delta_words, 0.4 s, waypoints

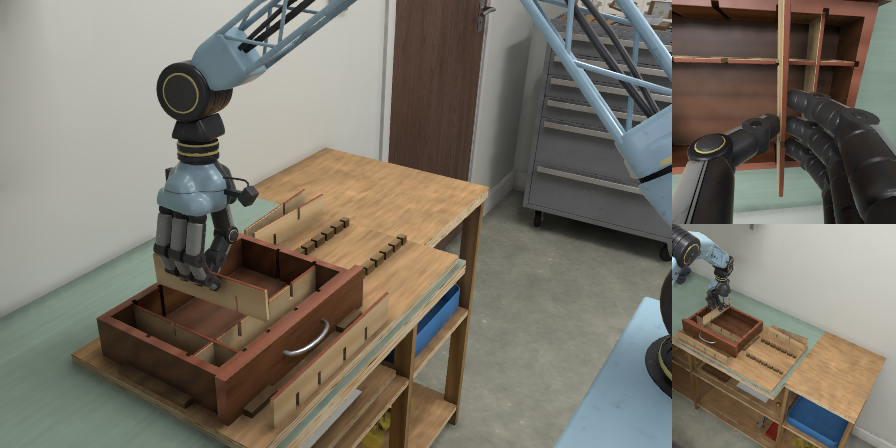R -197 545 910, -1 99 -12, -56 -10 -82, 0, tips 0 -14 175, 30 9 178, 0 9 178, -30 10 178. Base. Camera 700, 1 45 89, 100 -1 0

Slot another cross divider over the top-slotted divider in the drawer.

R left 1 down 12 away 1 close 1t500518491i500490496m500489495r500492496 B500500500
